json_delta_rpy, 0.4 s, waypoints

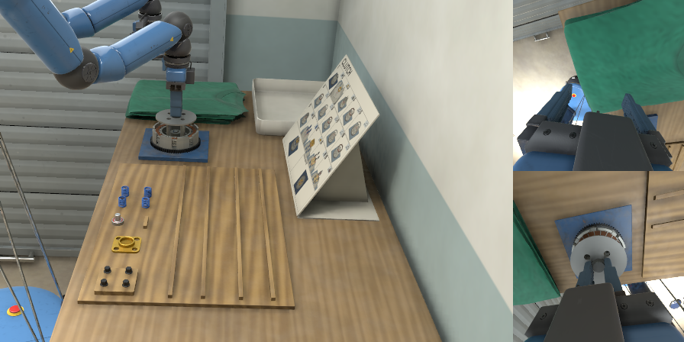R 538 38 111, 0 0 -100, -36 -93 0, 23. L 553 352 137, 0 0 -100, 72 -70 0, 94. Base. Camera 43 -1519 777, 38 80 -46, 91 -40 7

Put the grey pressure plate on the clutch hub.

{"right": {"position": {"x": -0.8, "y": -0.6, "z": -9.9}, "grip": 0.00}, "left": {"position": {"x": -0.1, "y": -0.1, "z": 0.1}}, "base": {"forward": 0.1, "left": 0.0, "turn_left": 0.0}}
